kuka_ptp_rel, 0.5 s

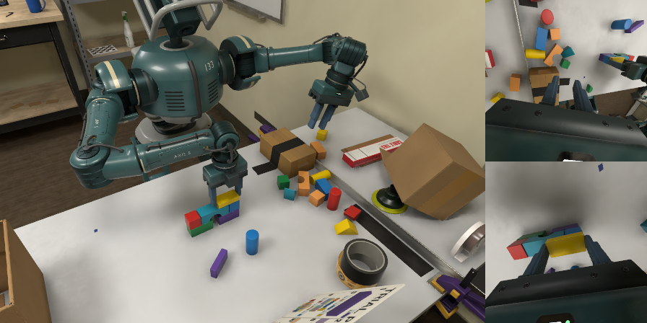R joints 86 25 -85 103 89 -94 -101, 410 -49 87, -4 0 -100, 0 100 0, 67. L joints 105 58 -82 99 116 -98 36, 431 241 242, -6 -30 -95, -17 -94 31, 28. Torso joints 259. Base. Camera 999 -353 744, -67 41 -63, 52 85 0

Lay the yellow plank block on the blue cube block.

R: PTP_REL {A1 -0.08, A2 0.19, A3 0.00, A4 0.09, A5 -0.03, A6 0.10, A7 -0.13}
R: GRIP(78.5)
